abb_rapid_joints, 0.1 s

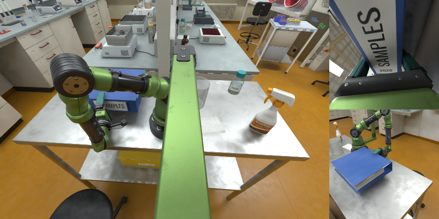R joints -41 53 -9 127 -104 107 52, 306 -53 93, 26 -96 9, 0 -9 -100, 83. Camera -15 420 548, 4 -69 -72, -100 -6 0
MoveAbsJ [-41.1,52.8,-9.0,127.0,-103.9,107.4,51.7], vmax, fine, tool0;
g_MoveTo 83.0;

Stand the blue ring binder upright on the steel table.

MoveAbsJ [-43.0,54.3,-10.5,124.4,-104.4,109.5,48.0], vmax, fine, tool0;
g_MoveTo 72.4;
